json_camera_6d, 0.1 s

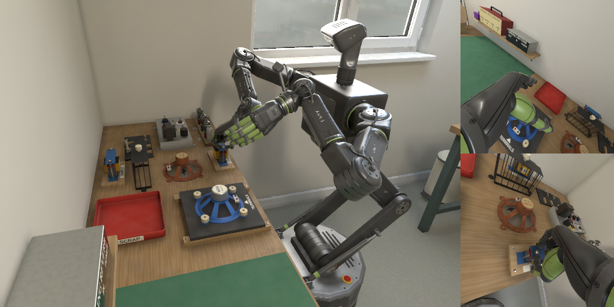R -27 -18 1280, -2 87 50, -95 -17 27, 6, tips 16 32 106, 18 61 107, 6 45 66, -10 42 59, -22 41 54. L 16 -80 913, -78 32 53, 36 -46 81, 96, tips 15 12 123, 21 -106 124, 4 -106 125, -13 -107 122, -28 -104 102. Base. Camera 698, 2 -87 -49
{"right": {"position": [-0.027, -0.018, 1.280], "rotation": [-0.322, 0.467, -0.823, -0.946, -0.174, 0.272], "gripper": 0.006, "thumb": [0.016, 0.032, 0.106], "index": [0.018, 0.061, 0.107], "middle": [0.006, 0.045, 0.066], "ring": [-0.010, 0.042, 0.059], "little": [-0.022, 0.041, 0.054]}, "left": {"position": [0.016, -0.080, 0.913], "rotation": [-0.505, -0.829, -0.239, 0.364, -0.456, 0.812], "gripper": 0.096, "thumb": [0.015, 0.012, 0.123], "index": [0.021, -0.106, 0.124], "middle": [0.004, -0.106, 0.125], "ring": [-0.013, -0.107, 0.122], "little": [-0.028, -0.104, 0.102]}, "base": [0.000, 0.000, 0.000]}

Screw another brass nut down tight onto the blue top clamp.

{"right": {"position": [-0.028, -0.018, 1.281], "rotation": [-0.239, 0.479, -0.845, -0.971, -0.129, 0.201], "gripper": 0.007, "thumb": [0.016, 0.032, 0.106], "index": [0.018, 0.063, 0.109], "middle": [0.006, 0.045, 0.066], "ring": [-0.010, 0.041, 0.059], "little": [-0.021, 0.041, 0.053]}, "left": {"position": [0.016, -0.080, 0.913], "rotation": [-0.507, -0.829, -0.238, 0.364, -0.456, 0.812], "gripper": 0.096, "thumb": [0.015, 0.012, 0.123], "index": [0.021, -0.106, 0.124], "middle": [0.004, -0.106, 0.125], "ring": [-0.013, -0.107, 0.122], "little": [-0.028, -0.104, 0.102]}, "base": [0.000, 0.000, 0.000]}
